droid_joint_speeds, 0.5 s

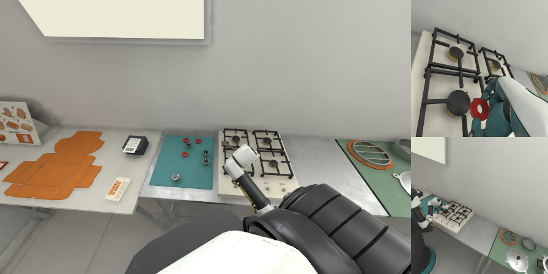R joints -15 19 120 -17 -91 68, 317 -388 125, 0 0 -100, 45 -89 0, 23, tips 16 21 107, 17 72 107, 6 45 63, -10 43 56, -22 41 51. Torso joints 460. Base. Head -26 49. Camera 60 -38 760, 59 -28 -75, -44 -90 0

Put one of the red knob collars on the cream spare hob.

[-1.04, 0.67, 0.26, 0.20, 0.25, 1.17, 0.92, 0.002, -0.008, 0.001, 0.000, 0.007, 0.002, 0.000, 0.000, 0.000, 0.000, 0.000, 0.000, 0.000, 0.000, 0.000, 0.000, 0.000, 0.000, 0.000, 0.00, 0.00]
